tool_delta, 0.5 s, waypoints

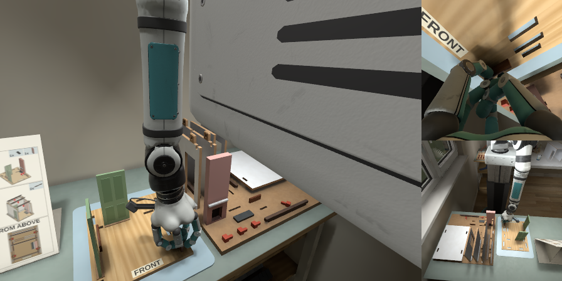R -56 436 399, 12 99 7, 84 -14 52, 16, tips 0 -10 139, -20 7 92, 11 15 147, -11 15 147, 14 4 119. Base. Camera 469, 2 36 93, 100 -5 0

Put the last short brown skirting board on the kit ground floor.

R497546349501500512499t500502498i500499502m500500500r500500500l502501497 B500500500
